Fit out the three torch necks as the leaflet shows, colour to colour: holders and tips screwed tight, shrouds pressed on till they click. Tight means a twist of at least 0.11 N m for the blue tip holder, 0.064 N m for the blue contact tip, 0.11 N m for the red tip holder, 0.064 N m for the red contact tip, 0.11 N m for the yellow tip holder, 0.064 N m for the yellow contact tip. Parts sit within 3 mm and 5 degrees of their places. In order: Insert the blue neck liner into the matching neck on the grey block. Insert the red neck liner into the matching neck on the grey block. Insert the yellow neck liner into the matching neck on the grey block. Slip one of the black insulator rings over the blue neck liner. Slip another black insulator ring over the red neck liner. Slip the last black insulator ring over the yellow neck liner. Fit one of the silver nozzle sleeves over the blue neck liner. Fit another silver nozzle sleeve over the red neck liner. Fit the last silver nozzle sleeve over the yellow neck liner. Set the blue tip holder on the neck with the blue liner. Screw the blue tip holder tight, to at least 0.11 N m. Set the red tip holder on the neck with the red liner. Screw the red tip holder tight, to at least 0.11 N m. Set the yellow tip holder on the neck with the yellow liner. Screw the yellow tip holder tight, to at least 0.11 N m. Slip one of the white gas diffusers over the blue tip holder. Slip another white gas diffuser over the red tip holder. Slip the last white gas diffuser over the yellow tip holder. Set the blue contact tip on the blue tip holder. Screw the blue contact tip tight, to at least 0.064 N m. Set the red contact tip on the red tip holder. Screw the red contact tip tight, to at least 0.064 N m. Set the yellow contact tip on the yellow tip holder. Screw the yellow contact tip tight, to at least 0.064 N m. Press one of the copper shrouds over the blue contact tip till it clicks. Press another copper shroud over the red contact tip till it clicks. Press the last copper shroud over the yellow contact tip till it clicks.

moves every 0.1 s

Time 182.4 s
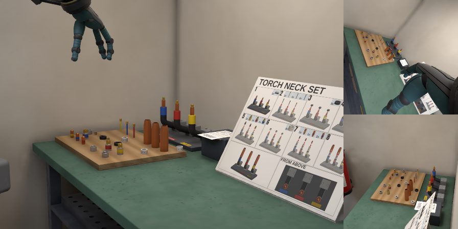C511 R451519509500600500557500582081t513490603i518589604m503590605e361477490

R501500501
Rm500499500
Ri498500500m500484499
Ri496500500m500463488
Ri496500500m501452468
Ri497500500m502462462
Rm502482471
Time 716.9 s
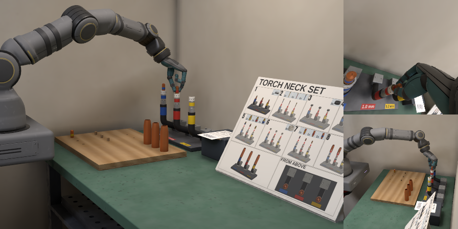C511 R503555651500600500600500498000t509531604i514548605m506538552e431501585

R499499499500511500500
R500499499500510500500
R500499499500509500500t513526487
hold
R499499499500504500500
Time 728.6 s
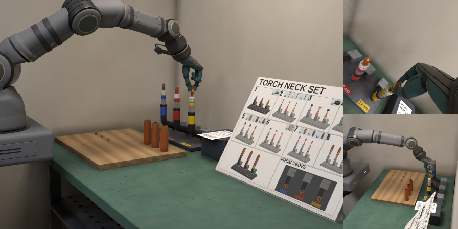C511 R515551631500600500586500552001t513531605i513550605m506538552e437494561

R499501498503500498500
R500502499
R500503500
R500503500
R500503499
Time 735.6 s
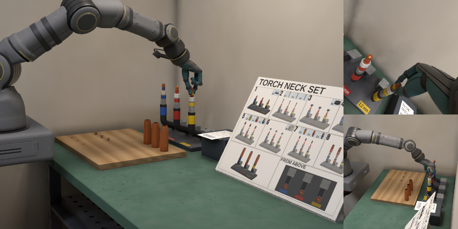C511 R515554630503600504585496552000t509531605i517548605m506538558e436494560

hold
Rt507513495i499489495
Rt503500500i497501500
Rt503497500i497504500
Rt503496500i499505500
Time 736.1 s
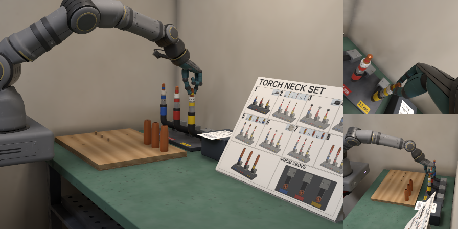C511 R515554630503600503585496552002t512530605i513550606m506538558e437494560

R500500500t500497499i501503499
Rt495499500i506501500
Rt490502500i509498500
Rt490504500i510496500
Rt494506499i505494499
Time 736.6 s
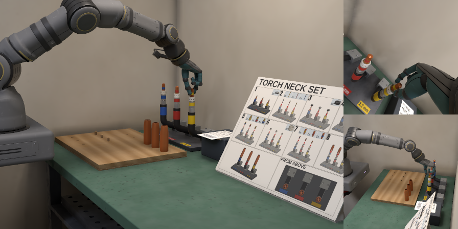C511 R515554630503600503585496552006t507527605i520553605m506538558e437494560

Rt502509499i500492499
Rt508512498i495489497
Rt510512498i495488497
Rt510507499i496493498
hold
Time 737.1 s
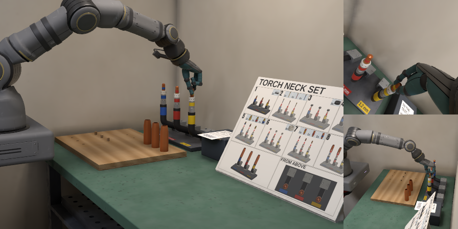C511 R515554630503600503585496552000t506535605i520546605m506538558e436494560

Rt509507498i496493497
Rt509508497i497492496
Rt509510496i497491495
hold
Ri498489496
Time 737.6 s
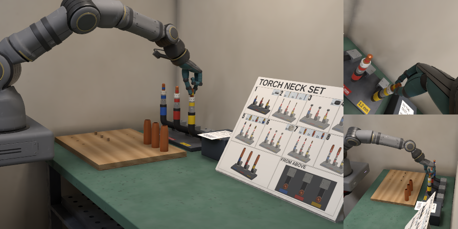C511 R515554630503600503585496552000t510531605i516549605m506538558e437494560

hold
Rt507513495
Rt503498500i499502500
Rt502495500i499505500
Rt501496500
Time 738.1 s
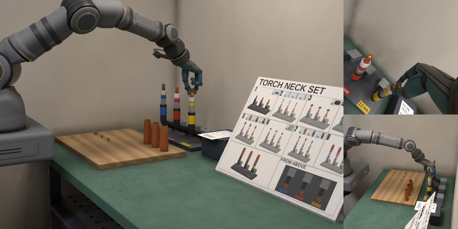C511 R515554630503600503585496552003t513529605i514551606m506538558e437494560

Rt496498500i503503500
Rt492501500i508499500
Rt490504500i510496500
Rt492506499i507495499
Rt499508499i502493499
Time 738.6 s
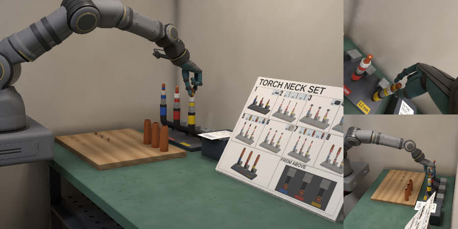C511 R515554630503600503585496552003t504529605i523551606m506538558e437494560

Rt506510498i497490497
Rt510512498i495488497
Rt510507499i495492498
hold
Rt510507498i497492497
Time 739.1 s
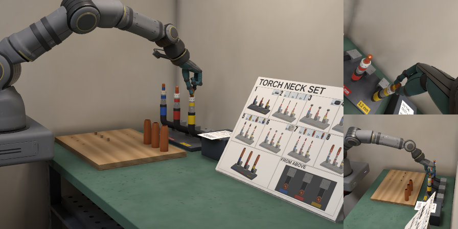C511 R515554630503600504585496552000t506533605i520547606m506538558e436494560

Rt509509497i497492496
Rt509510497i497491496
Rt509511496
Ri498489496
hold
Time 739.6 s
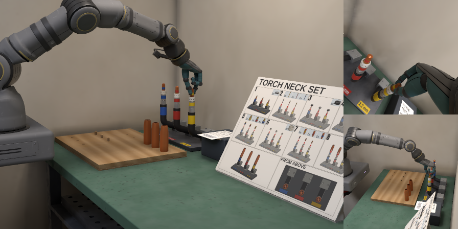C511 R515554630503600503585496552000t509531605i516549606m506538558e437494560

hold
Rt503500500i499501500
Rt502497499i499504499
Rt502496499i499505499
Rt499497499i502503499
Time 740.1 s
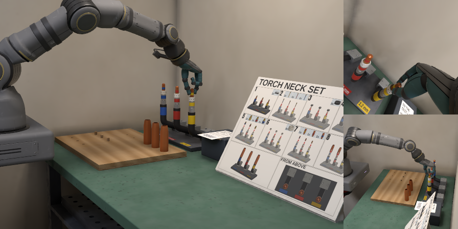C511 R515554630503600503585496552004t513529605i513552605m506538558e437494560

Rt494499500i506501500
Rt490502500i509497500
Rt490505500i509496500
Rt495507500i504494500
Rt503510500i499491499
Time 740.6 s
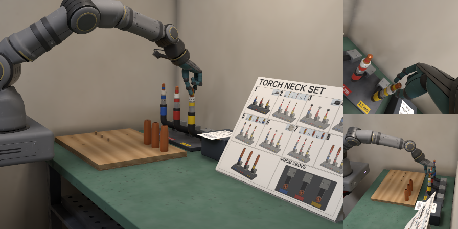C511 R515554630503600503585496552002t503530605i523550605m506538558e437494560

Rt509512498i495488497
Rt511508499
Ri496493497
Rt510507498
Ri497492497
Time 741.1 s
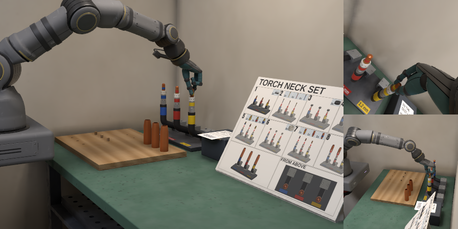C511 R515554630503600503585496552000t506533605i520547605m506538558e437494560

Rt510509496i497491496
Rt510510496i497491496
Rt509511496i497490496
hold
Rt508513496i499489496
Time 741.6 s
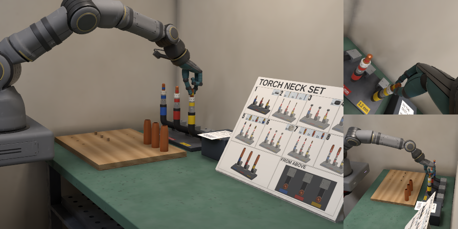C511 R515554630503600503585496552000t510531605i515549605m506538558e437494560

Rt504500500i498501500
Rt503498500i498503500
Rt502496500i498505500
R500500500t500497499i500504499
Rt495498499i504502499
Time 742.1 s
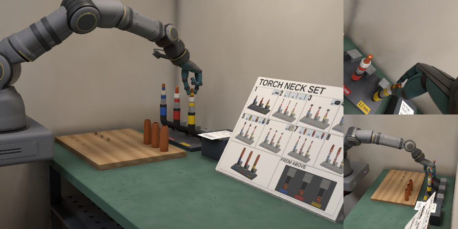C511 R515554630503600503585496552006t513527605i513553605m506538558e437494560

Rt491501500i508499500
R500500499t490504500i510496500
Rt494506500i507494500
Rt500508499i501492499
Rt507511499i496489498
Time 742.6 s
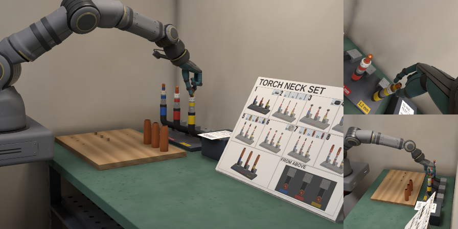C511 R515554630503600503585496552000t504531605i523549605m506538558e436494560

Rt510512498i495488497
Rt510507499i496492498
hold
Rt509507498i496492496
Rt509509497
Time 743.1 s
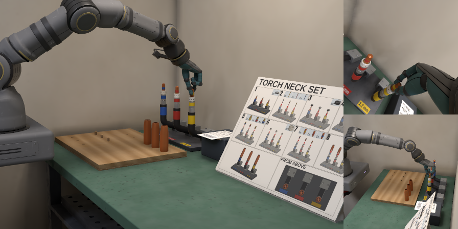C511 R515554630503600504585496552000t507533605i520547606m506538558e436494560

Rt509510496
Rt509511496i497490496
hold
hold
Rt508513495
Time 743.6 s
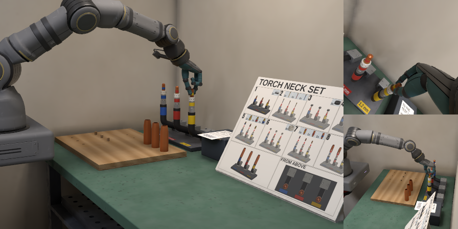C511 R515554630503600503585496552000t510531605i515549606m506538558e436494560

Rt503499500i498501500
Rt502496499i498504499
Rt501495499i499505499
Rt498497499i503503499
Rt493500500i507500500
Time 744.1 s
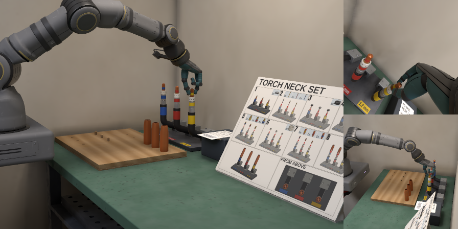C511 R515554630503600503585496552007t513527604i513554605m506538558e437494560

Rt490503500i510497500
Rt491505500i509495500
Rt497507500i503494500
Rt504510499i497490498
Rt509512499i494488497
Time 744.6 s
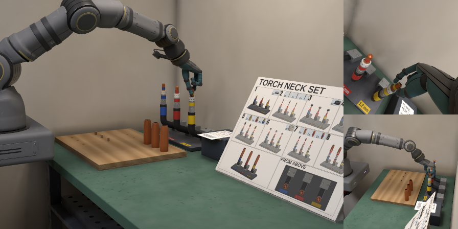C511 R515554630503600503585496552000t504533604i522547605m506538558e436494560

Rt511508499i495491497
hold
Rt510507498
hold
Rt509509496i497491496
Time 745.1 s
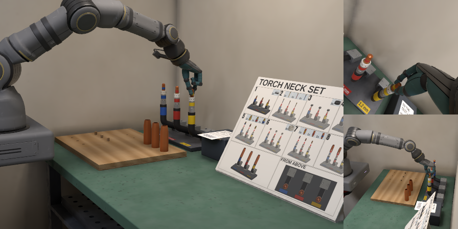C511 R515554630503600503585496552000t508532605i519548605m506538558e436494560

Rt509510496i497490496
Rt509511496
Rt508512496i498489496
hold
Rt503500500i497501500
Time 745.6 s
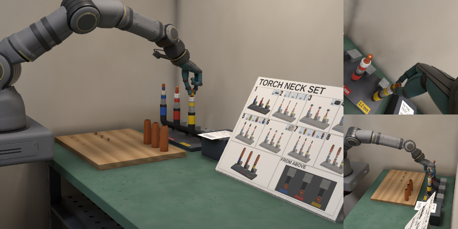C511 R515554630503600503585496552000t511531605i515549606m506538558e437494560

Rt503497500i499503500
R500500500t502495499i499505499
Rt500496499i502503499
Rt494499500i505501500
Rt490502500i509498500
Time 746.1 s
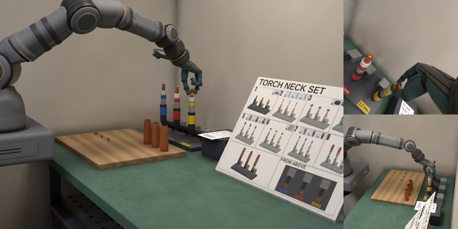C511 R515554630503600503585496552007t512526604i515554605m506538558e437494560

Rt489505500i509496500
Rt494506500i505494500
Rt502509500i500492499
Rt508512498i495489497
Rt510512498i495488496
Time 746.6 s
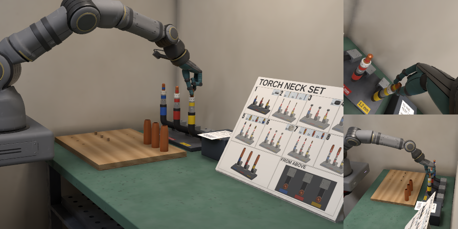C511 R515554630503600503585496552000t505534605i521546605m506538558e437494560

Rt510507498i496492497
Ri497493497
Rt510507498i497492497
Rt510509497i497491496
Rt509510496
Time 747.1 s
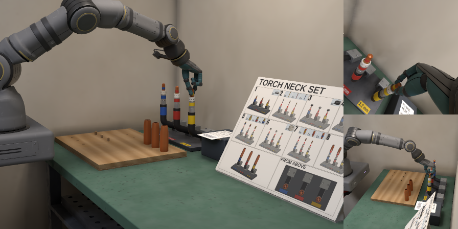C511 R515554630503600503585496552000t508532605i518548606m506538558e437494560

Rt509511496i498490496
Ri498489496
Rt507513496
hold
Rt503498500i499502500
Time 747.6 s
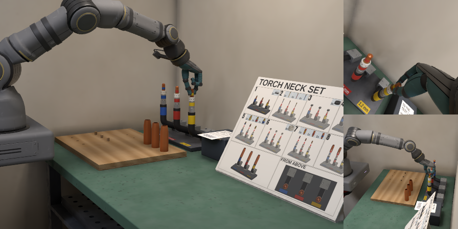C511 R515554630503600503585496552001t512531605i514550606m506538558e437494560

Rt502495499i499505499
Rt501496499i500505499
Rt496498500i503503500
Rt492501500i508500500
Rt489504500i510496500
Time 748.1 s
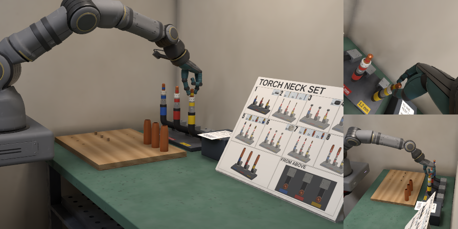C511 R515554630503600503585496552007t510527605i516554605m506538558e437494560

Rt492506500i507494500
Rt499507499i502493499
Rt506510499i497490498
Rt510512498i495488497
Rt510507499i495492498
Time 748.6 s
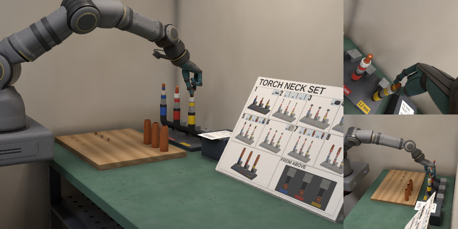C511 R515554630503600503585496552000t505534605i522546605m506538558e437494560

hold
hold
Rt509509497
Rt509510496i498491496
Rt509511496
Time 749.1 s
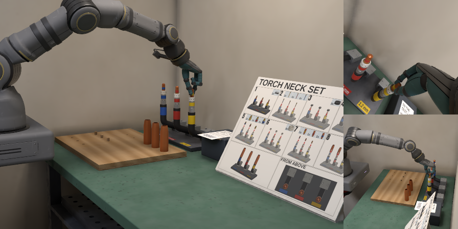C511 R515554630503600503585496552000t508532605i518548606m506538558e437494560

Ri497489495
Rt508512495
hold
Rt503500500i499501500
Rt501497500i499504500
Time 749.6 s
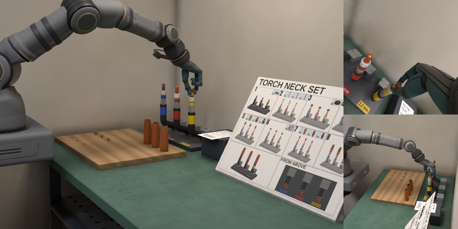C511 R515554630503600503585496552001t513530605i513550605m506538558e437494560

Rt501496500i500505500
R500500500t498497499i502503499
Rt493499500i506501500
Rt490502500i509497500
Rt490505500i509496500
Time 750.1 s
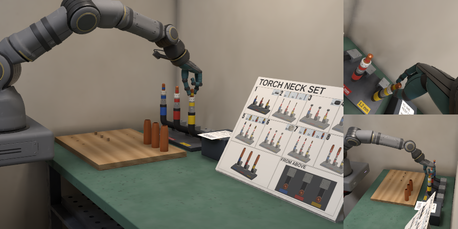C511 R515555630503600503585496552007t510526605i516554605m506538558e437494560

Rt496507500i505494500
Rt503510499i499491498
Rt509512498i495488497
Rt511508498
hold
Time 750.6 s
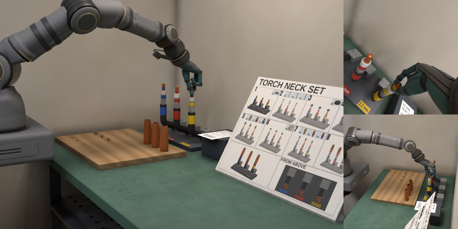C511 R515555630503600503585496552000t505534605i521546605m506538558e437494560

Rt510507498i497493497
Ri496492497
Rt509509497i496491496
hold
Rt509511496i498490496
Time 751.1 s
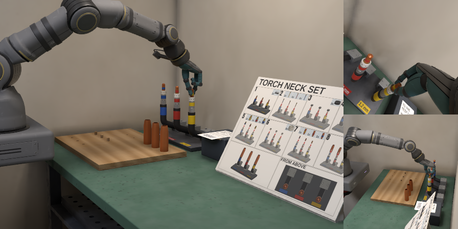C511 R515555630503600504585496552000t509531605i517548606m506538558e437494560

Ri498489495
Rt508513495
Rt504500500i498501500
Rt502498500i499503500
Rt501496500i499505500
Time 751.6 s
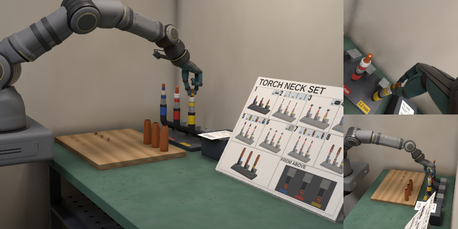C511 R515555630503600503585496552003t513529605i513551606m506538558e437494560

Rt500497499i501504499
Rt496498500i505502500
Rt491501500i508499500
Rt490504500i510496500
Rt493506500i506494500
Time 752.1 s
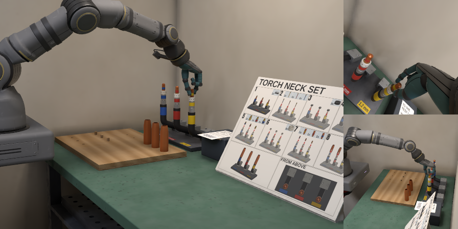C511 R515555630503600503585496552005t506527605i520553605m506538558e437494560

Rt500508499i501492499
Rt507511498i496489497
Rt510512497i494488496
Rt510507499i496492498
hold
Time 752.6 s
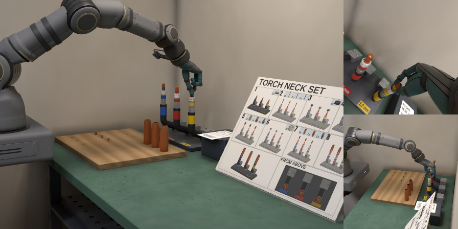C511 R515555630503600504585496552000t506534605i520547605m506538558e437494560

Rt510507498i497492497
Rt510509497i497491496
Rt509510496
Rt509511496i498490496
Ri497489495
